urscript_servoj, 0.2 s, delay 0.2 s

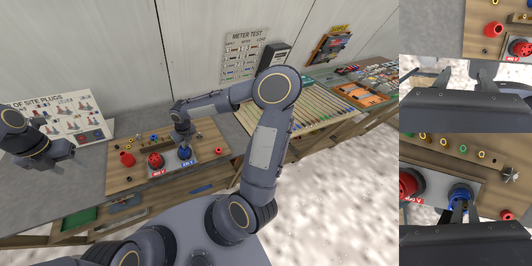R joints -6 31 22 106 -35 59 28, 415 -84 116, 0 0 -100, 35 -94 0, 11. L joints -17 0 -22 101 -20 78 0, 368 318 249, 0 0 -100, 0 -100 0, 63. Torso joints 530. Base. Camera 43 -25 677, 58 -21 -78, -34 -94 0
servoj([-0.1068, 0.5426, 0.3850, 1.8539, -0.6025, 1.0334, 0.4821]) # right
rq_move(230) # right
servoj([-0.3031, 0.0000, -0.3764, 1.7686, -0.3571, 1.3555, 0.0026]) # left
rq_move(108) # left
set_torso([0.530])
set_base([0.000, 0.000, 0.0000])

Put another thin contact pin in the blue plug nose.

servoj([-0.1095, 0.5314, 0.3904, 1.8415, -0.5902, 1.0561, 0.4755]) # right
rq_move(196) # right
set_base([0.000, 0.000, -0.0004])
